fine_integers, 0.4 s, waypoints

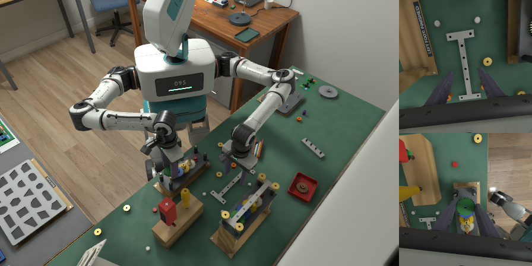R 473 -108 127, 0 0 -100, -94 -35 0, 49. L 513 142 49, 0 0 -100, -84 -54 0, 64. Base. Camera 1070 -160 1029, -63 17 -76, 24 97 2
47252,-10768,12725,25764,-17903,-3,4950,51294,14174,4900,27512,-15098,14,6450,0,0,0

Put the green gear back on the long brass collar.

47176,-10640,11994,27544,-15200,-28,3960,51288,14146,4899,27525,-15096,24,6450,0,0,4
